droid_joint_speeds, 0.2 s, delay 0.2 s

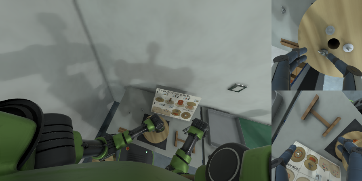R joints 31 -17 113 -18 -60 -152, 352 -422 188, 0 0 -100, -56 83 0, 112, tips 0 -65 145, 12 64 147, -12 64 147. L joints -55 1 91 15 -74 139, 306 -105 149, 2 28 -96, -6 -96 -28, 54, tips 0 37 145, 12 -33 146, -12 -34 146. Torso joints 842. Base. Camera 103 9 1033, 55 9 -83, 15 -99 0

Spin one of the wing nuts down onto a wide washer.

[0.00, 0.01, -0.01, 0.00, 0.00, 0.00, 0.11, 0.000, 0.000, 0.000, 0.000, 0.000, 0.000, 0.000, 0.000, 0.000, 0.02, -0.06, 0.06, 0.01, -0.01, -0.02, 0.57, 0.000, -0.006, 0.002, 0.000, 0.000, 0.000, 0.000, 0.000, 0.000, 0.000, 0.000, 0.000, 0.00]
